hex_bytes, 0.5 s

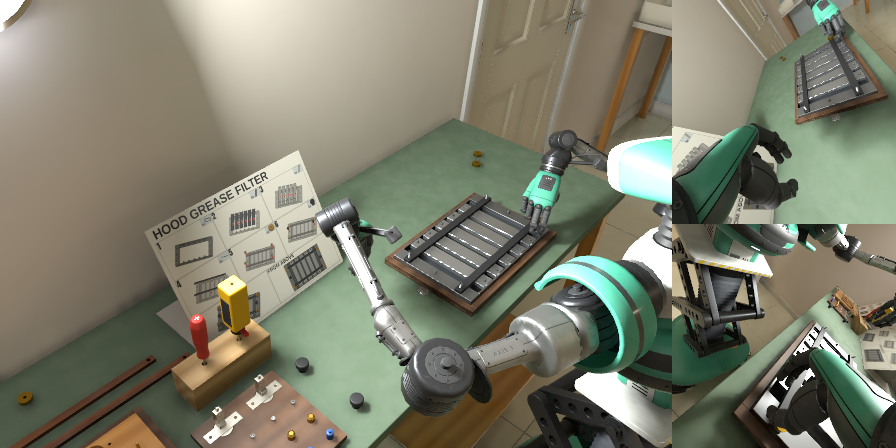R 538 937 1182, 0 100 0, -51 0 -86, 36, tips 18 20 125, 24 71 125, 6 71 125, -10 40 66, -21 39 60. L 57 838 922, -1 100 0, -33 0 -94, 30, tips 15 -24 124, 24 -69 125, 6 -69 125, -10 -40 66, -21 -39 60. Base. Camera 991, 1 62 78, 100 -1 0

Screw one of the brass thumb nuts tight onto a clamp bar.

69380F803800800800ACB7E9817802800800800800800800800800800800800800800800800800800800AFE800800800800800800800800800800800800800800800800800800
